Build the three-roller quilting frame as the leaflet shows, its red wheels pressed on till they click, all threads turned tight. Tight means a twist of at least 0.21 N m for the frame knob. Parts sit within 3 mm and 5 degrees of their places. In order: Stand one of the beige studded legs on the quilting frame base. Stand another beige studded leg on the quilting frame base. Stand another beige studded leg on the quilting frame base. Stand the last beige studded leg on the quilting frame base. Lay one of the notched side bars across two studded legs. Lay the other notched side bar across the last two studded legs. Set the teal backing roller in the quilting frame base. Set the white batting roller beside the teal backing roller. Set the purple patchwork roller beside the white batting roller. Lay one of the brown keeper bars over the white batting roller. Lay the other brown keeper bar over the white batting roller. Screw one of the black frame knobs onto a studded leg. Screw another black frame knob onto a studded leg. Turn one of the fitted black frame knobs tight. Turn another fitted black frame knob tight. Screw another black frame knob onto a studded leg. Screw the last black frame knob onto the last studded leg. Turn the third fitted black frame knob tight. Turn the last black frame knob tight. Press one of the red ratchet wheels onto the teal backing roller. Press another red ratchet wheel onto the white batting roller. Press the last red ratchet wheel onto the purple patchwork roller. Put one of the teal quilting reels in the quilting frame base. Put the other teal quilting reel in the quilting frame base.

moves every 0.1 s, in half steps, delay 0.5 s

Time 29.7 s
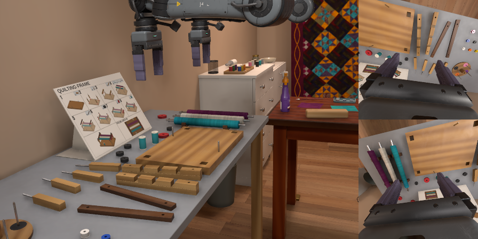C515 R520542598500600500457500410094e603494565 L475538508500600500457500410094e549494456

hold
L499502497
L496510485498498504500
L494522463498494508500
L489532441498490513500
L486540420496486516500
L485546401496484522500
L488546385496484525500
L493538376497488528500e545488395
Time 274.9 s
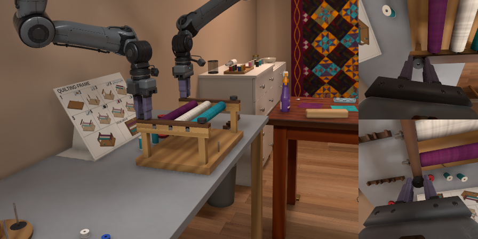C515 R502575611500600499450499413029e566469598 L465576534499600500571500430028e397497504

R500502500501598498500 L501500498498598499500
R500502500501566498500 L500502500498564499500
R502502501500524500500 L500500500500524500500
R502502501500504500500
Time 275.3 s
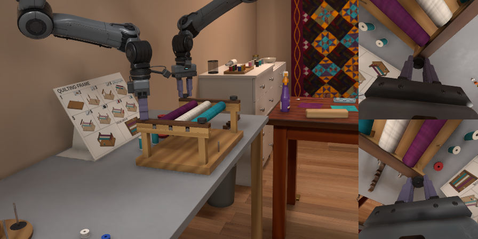C515 R502575611499600499404499473029e567472594 L465576535499600500503500400028e395490515

hold
R500500500500500500500
hold
hold
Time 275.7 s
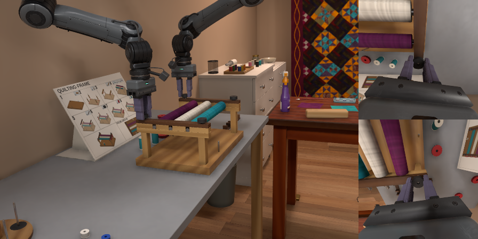C515 R501575611499600499407500538029e567475590 L465576534500600500441500419028e394484525

hold
R500500500500500500510 L500500500499500502511
hold
hold
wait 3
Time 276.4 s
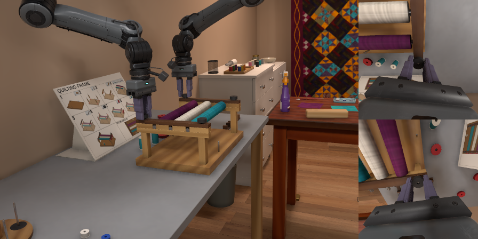C515 R502575611499600499408499540029e567475590 L465576534500600500439500420028e394483525

R500500500500498500500
R500500500500472500500 L502500501500472500500
R500500500501432498500 L502500501500430500500
R501502498503406499500 L499502497500404500500
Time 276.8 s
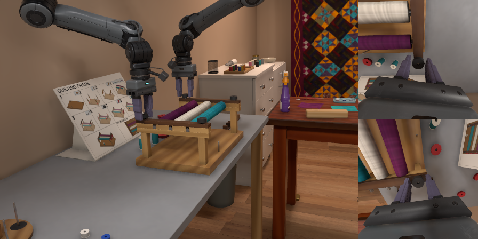C515 R502575611499600499408499540039e567475590 L465576534499600500439499420039e395483525

R501502498500400500500 L498502499500396500500e502534447
R503500499500400500500 L500500500502396501500
R499498502500400500500 L500500500502398501500
R500500500500400500500 L500500500502398501500
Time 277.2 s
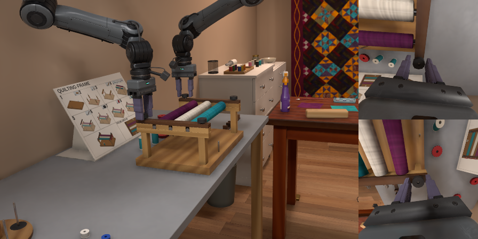C515 R502575611499600499403499524039e567475591 L465576535499600500453499412039e395484524

R500500500500400500500 L500500500501396503500e518532446
R502500501500400500500 L500502500500396500500
R500500500500400500500 L500502500500398500500
R497500501500400500500 L499500502501398503500e529526443
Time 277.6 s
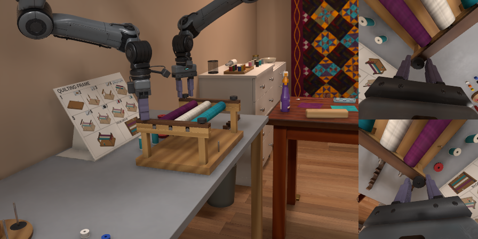C515 R502575611499600500413499450039e567472594 L465576534500600500530500405039e395491514

R500500500500400500500 L503500499501396503500
R503500499500402500500 L501500498502398501500
R500500500500400500500e492484516 L500500500502398501500
R499500502502400501500 L500500500502396501500
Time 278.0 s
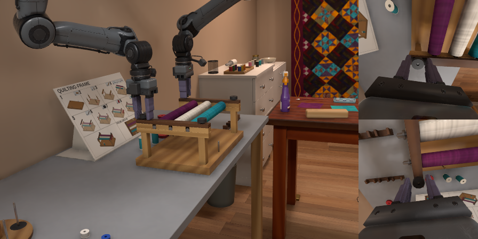C515 R502575611500600499473499404039e566469598 L465576534500600499589500455039e398498502

R500500500502400501500 L500498500502396501500
R501500498500400500500 L500500500502398501500
R498500499500400500500 L500500500502398501500
R499500502500400500500 L500500500500398500500
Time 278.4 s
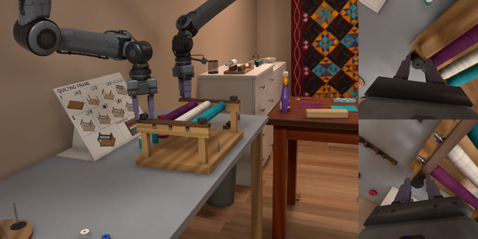C515 R502575611500600499547499412039e565466601 L465576534499600499595501533039e404503489

R500500500500400500500 L500498500500398500500
R500500500500400500500 L500500500502398501500
R500500500500400500500 L499500502502398501500
R500500500502400501500e490484515 L500500500502426501500
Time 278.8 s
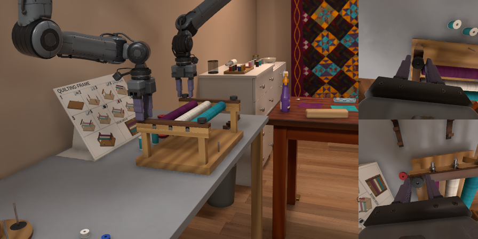C515 R502575611500600500595500470039e563463604 L465576534499600499542501591039e409505476

R500500500502400501500 L502500501502470501500
R499498502500400500500 L499500502500494500500
R500498500500400500500
R500500500500426500500
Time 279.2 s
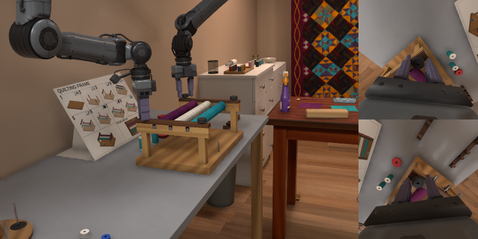C515 R502576611500600500589500545039e562461606 L465576534500600499464501593039e411505468

R500500500500468500500 L503500499
hold
R500500500
R500500500500502500461 L500498500500500500461
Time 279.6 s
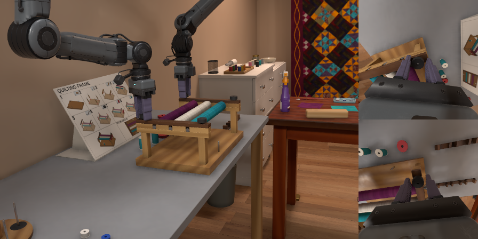C515 R502575611500600500532500595039e560458609 L465576534500600499442500582039e411505466

hold
L500500500
hold
hold
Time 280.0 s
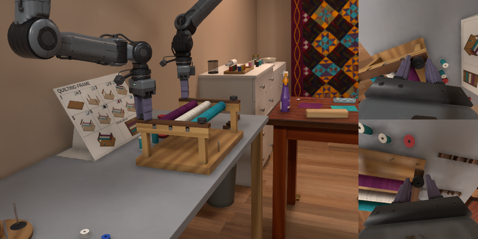C515 R502575611499600500508500600039e559457610 L465576534500600499443501582039e411505466

hold
hold
R500500500500526500500 L500500500500528500500
R500500500500568500500 L500500500500572500500
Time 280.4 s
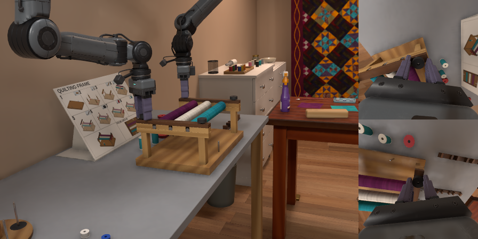C515 R502575611499600500509500600028e559457610 L465576534500600499443501582032e411505466

R500500500500594500500 L500500500500596500500
R500502500500600500500 L500500500500602500500
R500502500500600500500 L500500500500604500500
R500502500500600500500 L501500503498604499500
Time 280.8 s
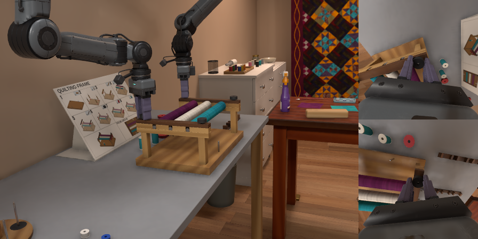C515 R502575611499600500512500599028e559457610 L465576534500600499445501584029e411505466

R500502500500600500500 L501500503498602499500
R500502500500600500500 L500500500499602497500
R500502500500600500500e505508494 L500500500499602497500
R500502500499600502500 L502500501500602500500
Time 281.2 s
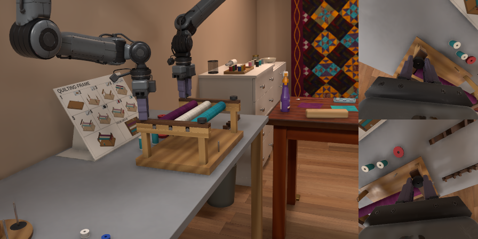C515 R502575611500600500573500568028e561459608 L465576534499600500515501599029e410505471

R500502500499600502500 L502500501500602500500
R500502500500600500500 L502500501499602497500
R500502500500600500500 L502500501499602497500
R500502500500600500500 L502500501499604497500
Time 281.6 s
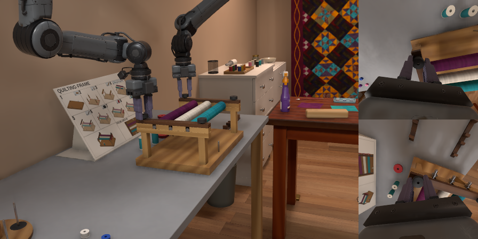C515 R502575611500600500600500498028e562462605 L465576534499600499581501558029e408504480

R500502500500600500500 L502500501499604497500
R500502500500600500500 L502500501498602499500
R500502500500600500500 L502500501498602499500
R501502498500600500500e505508489 L501500498499602497500e487472545
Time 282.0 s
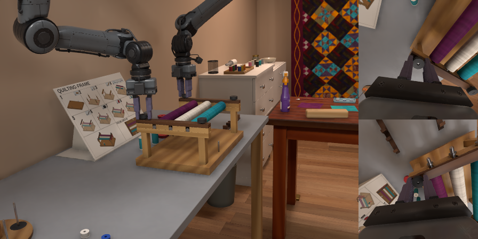C515 R502575611500600499570499429028e564464603 L465576534499600500598501482029e402501494

R501502498500600500500 L501502498499602497500
R500502500500600500500 L503502499498602499500
R500502500500600500500 L503500499498604499500
R501502498500600500500 L501502498498604499500e500468545
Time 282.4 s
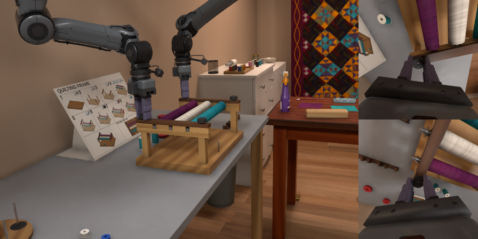C515 R502575611500600499500499400028e565468600 L465576535499600500556500417029e397495508

R501502498500600500500 L501502498498576499500
R500502500500600500500 L501502498498532499500
R500502500500600500500
R501502498500600500500e504512482
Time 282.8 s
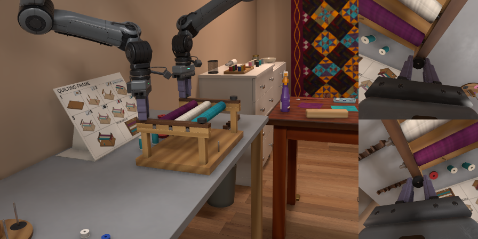C515 R501575611500600499430499428028e566470597 L465576535499600500480500402029e395488519

R501502498500574500500
R500502500500532500500
hold
hold
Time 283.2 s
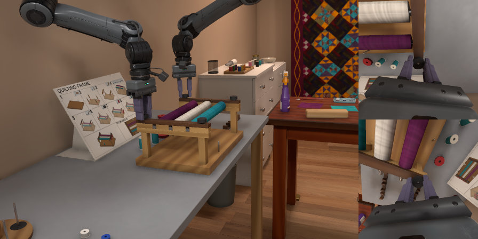C515 R502576611500600499400500497028e567474593 L465576535500600500439500421029e395483526

R501502498500500500511 L501502498499500502510
hold
hold
hold
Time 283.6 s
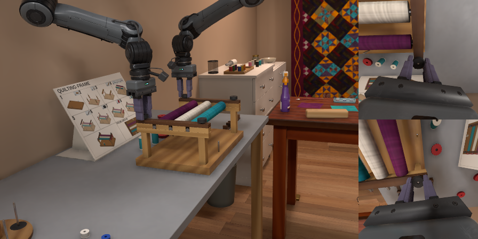C515 R502576611499600499408500539028e567476590 L465576535500600500439500421029e395483526

hold
hold
R499498502502490501500 L499498502500488500500
R499500502502452501500 L500498500500450500500
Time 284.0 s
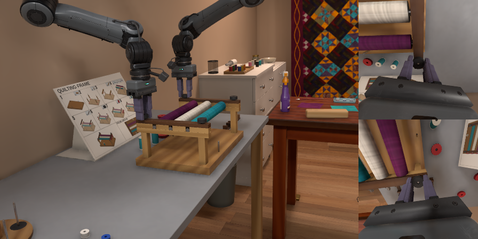C515 R502576611499600499408500540028e567476590 L465576535499600500439500421029e395483526

R500500500500416500500 L500500500500414500500
R500500500500402500500 L500502500500398500500e501536449
R500500500500400500500 L500500500502396501500
R500500500500400500500 L501500498502398501500
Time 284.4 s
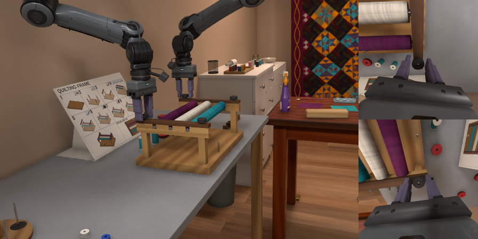C515 R502576611499600500408500539039e567476590 L465577534499600500440499420039e395483526

R500500500500400500500 L500500500502398501500
R500500500500400500500 L499502502499396502500e516532445
R500500500500400500500 L502500501500396500500
R502500501501400498500 L500500500502398501500
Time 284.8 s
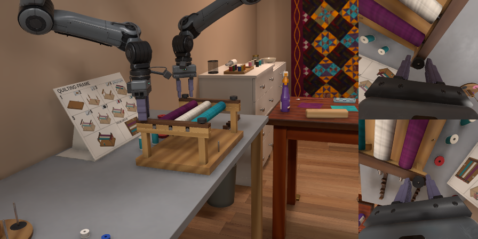C515 R502576611499600500405499468039e567472594 L465576534500600499511499401039e395490516

R500500500500400500500 L500500500501398503500
R498500499500400500500e493484519 L500500500501396503500e530526439
R500500500500400500500 L500500500502396501500
R500500500500400500500 L498502499502398501500
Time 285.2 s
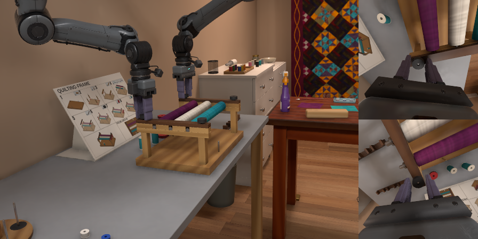C515 R502576611499600499446499416039e566470596 L465576535500600499572499431039e397495507

R502500501500400500500 L500500500502398501500
R502500501500400500500 L503498499502398501500
R500500500500400500500 L500500500502398501500
R498500499502400501500 L500500500500398500500
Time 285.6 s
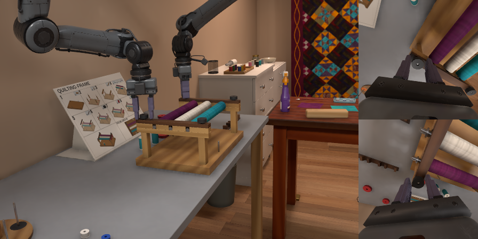C515 R502576611500600499520499402039e565467600 L465576534499600499600501504039e402501495

R500500500502400501500 L500500500500398500500
R501500498500400500500 L502500501502398501500
R497500501500400500500 L499500502501398503500
R499500502500400500500e490484515 L500500500502398501500
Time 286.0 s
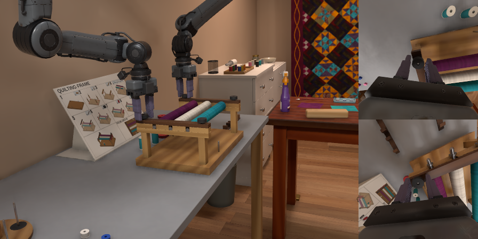C515 R502576611500600499583499444039e563464603 L465576534499600499567501574039e408504481

R501500498500400500500 L500500500502408501500
R500500500500400500500 L500500500502446501500
R500500500500400500500
R499500502500400500500 L499498502500500500500
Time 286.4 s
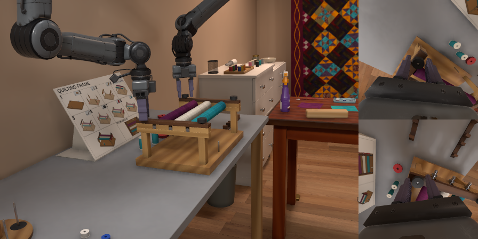C515 R502576611500600500598500518039e562462605 L465576534500600499493501600039e411505471

R499500502500410500500
R500500500500448500500
R501500498500484500500
hold
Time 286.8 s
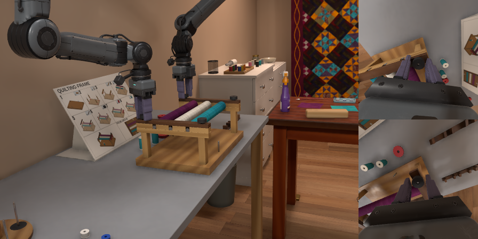C515 R502576611500600500558500582039e560459608 L465577534499600499443500582039e411505467

R500500500
R499500502500500500461 L500500500500500500461
hold
hold
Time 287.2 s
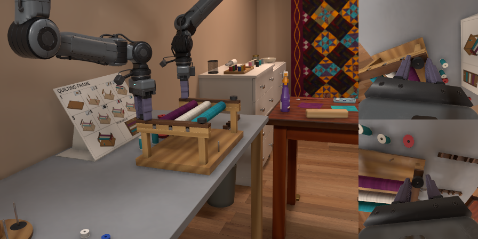C515 R502576611500600500509500600039e559457610 L465576534499600499443500582039e411505466

hold
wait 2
R500500500500510500500 L500500500500510500500
R500500500500548500500 L500502500500548500500
R500500500500584500500 L500502500500586500500
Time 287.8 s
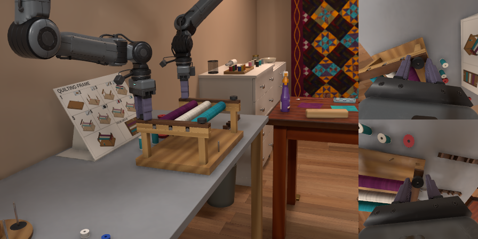C515 R502576611500600500509500600033e559457610 L465576534499600499443500582036e411505466

R500500500500598500500 L500502500500600500500
R500500500500600500500 L500502500498604499500
R500500500500600500500e508506493 L502502501498604499500
R500500500500600500500 L502502501498604499500
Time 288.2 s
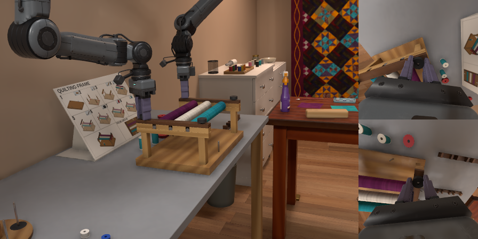C515 R502576611500600500512500599029e559457610 L465576534499600499446500584027e411505467

R500500500500600500500 L500502500498604499500
R500500500502600501500 L500502500499604497500
R500500500502600501500 L500502500499604497500
R500500500500600500500 L500502500500604500500
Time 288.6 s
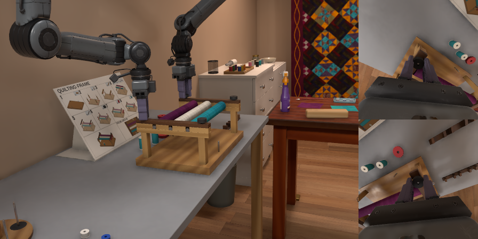C515 R502576611500600500573500568029e561460607 L465576534499600499514501599027e410505472

R500500500499600502500 L502502501500604500500
R502500501499600502500 L502502501498602499500e471478562
R502500501500600500500 L500502500498602499500
R500500500500600500500e506508492 L501502498500604500500
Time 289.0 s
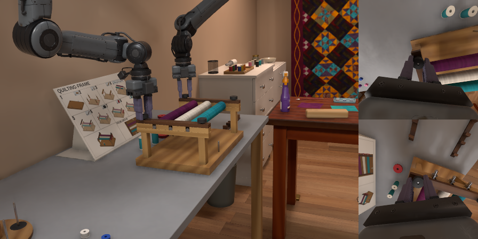C515 R502576611501600500600499498029e562462605 L465576534499600500581501558027e407504482

R500500500500600500500 L500502500498604499500
R502500501500600500500 L500502500498602499500
R500500500500600500500 L500502500498604499500
R500500500500600500500 L501502498498604499500
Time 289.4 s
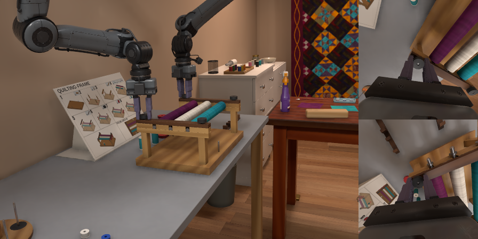C515 R502576611500600499570499429029e564465602 L465576535499600500598501482027e401500497

R500500500500600500500 L501502498498602499500e494470544
R500500500500600500500 L501502498498602499500
R500500500500600500500 L501502498498604499500
R500500500500600500500 L500502500498594499500
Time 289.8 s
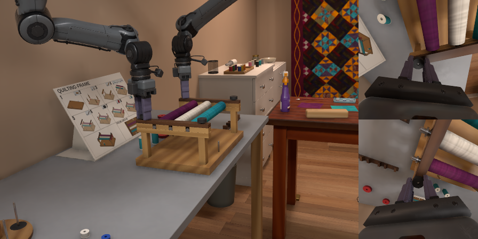C515 R502576611500600499500499400029e565468600 L465576534499600500556500417027e396494510

R500500500500600500500e504510487 L500502500498554499500
R501500498500600500500
R501500498500600500500 L501502498500502500500
R500500500500590500500
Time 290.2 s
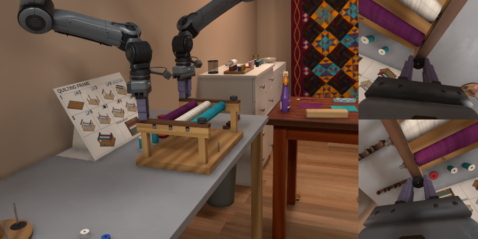C515 R502576611500600499430499428029e566471596 L465576534499600500480500402027e394487521

R500500500500554500500
hold
hold
L500500500500500500500
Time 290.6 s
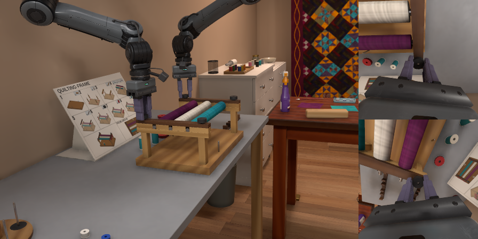C515 R502576611499600499400499497029e567474592 L465576535500600500439500420027e395482527

hold
hold
hold
hold
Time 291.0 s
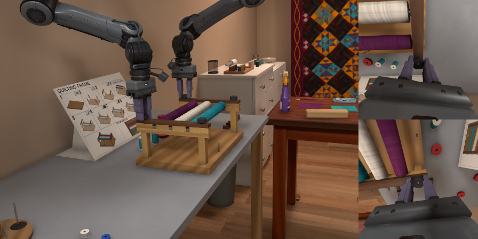C515 R502576611499600500408499539029e567476589 L465576534500600500439500421027e395482527

R500500500500500500511 L500500500500500500512
hold
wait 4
R500500500500480500500 L500500500498478499500
R500500500500440500500 L502502501497436501500
